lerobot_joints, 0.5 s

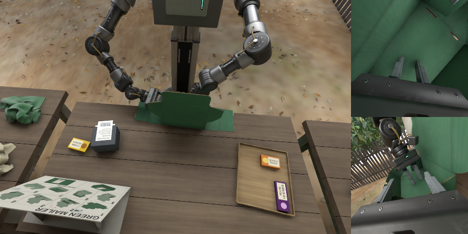R joints 43 38 -88 83 3 35 -125, 492 -60 893, 16 98 -7, 97 -17 -14, 77. L joints 80 11 -122 86 -39 -10 -84, 519 46 817, 12 -27 -95, -92 -40 0, 31. Torso joints 815. Base. Camera 1091 24 1690, -54 -4 -84, -9 100 1
{"right_j1.pos": 43.1, "right_j2.pos": 37.5, "right_j3.pos": -88.1, "right_j4.pos": 83.5, "right_j5.pos": 3.0, "right_j6.pos": 34.7, "right_j7.pos": -125.0, "right_grip.pos": 70, "left_j1.pos": 80.1, "left_j2.pos": 11.4, "left_j3.pos": -121.5, "left_j4.pos": 86.1, "left_j5.pos": -38.7, "left_j6.pos": -9.7, "left_j7.pos": -84.1, "left_grip.pos": 28, "t1.pos": 815.0, "forward.pos": 0.0, "left.pos": 0.0, "turn_left.pos": 0.0}

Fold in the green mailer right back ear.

{"right_j1.pos": 42.4, "right_j2.pos": 35.2, "right_j3.pos": -87.8, "right_j4.pos": 79.1, "right_j5.pos": 5.9, "right_j6.pos": 33.7, "right_j7.pos": -129.5, "right_grip.pos": 40, "left_j1.pos": 78.4, "left_j2.pos": 10.5, "left_j3.pos": -122.2, "left_j4.pos": 83.4, "left_j5.pos": -37.7, "left_j6.pos": -9.3, "left_j7.pos": -85.3, "left_grip.pos": 28, "t1.pos": 813.2, "forward.pos": 0.0, "left.pos": 0.0, "turn_left.pos": 0.0}
